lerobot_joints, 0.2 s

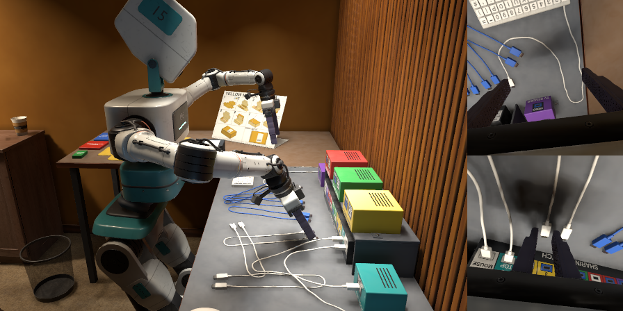R joints 96 44 -113 104 63 -53 60, 573 -182 30, 48 10 -87, -21 98 0, 25. L joints 121 67 -109 108 97 -86 34, 469 340 182, 21 -2 -98, 9 100 0, 128. Torso joints 311. Base. Camera 453 -1187 634, -10 94 -33, 99 10 -2
{"right_j1.pos": 96.1, "right_j2.pos": 43.8, "right_j3.pos": -112.7, "right_j4.pos": 103.9, "right_j5.pos": 62.9, "right_j6.pos": -53.0, "right_j7.pos": 60.1, "right_grip.pos": 19, "left_j1.pos": 120.7, "left_j2.pos": 67.0, "left_j3.pos": -108.8, "left_j4.pos": 107.5, "left_j5.pos": 97.3, "left_j6.pos": -85.8, "left_j7.pos": 34.2, "left_grip.pos": 100, "t1.pos": 310.9, "forward.pos": 0.0, "left.pos": 0.0, "turn_left.pos": 0.0}

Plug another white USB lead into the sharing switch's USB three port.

{"right_j1.pos": 95.6, "right_j2.pos": 43.1, "right_j3.pos": -114.3, "right_j4.pos": 103.1, "right_j5.pos": 61.5, "right_j6.pos": -51.3, "right_j7.pos": 61.5, "right_grip.pos": 19, "left_j1.pos": 120.7, "left_j2.pos": 66.9, "left_j3.pos": -108.8, "left_j4.pos": 107.5, "left_j5.pos": 97.3, "left_j6.pos": -85.8, "left_j7.pos": 34.2, "left_grip.pos": 100, "t1.pos": 310.5, "forward.pos": 0.1, "left.pos": 0.0, "turn_left.pos": 0.0}
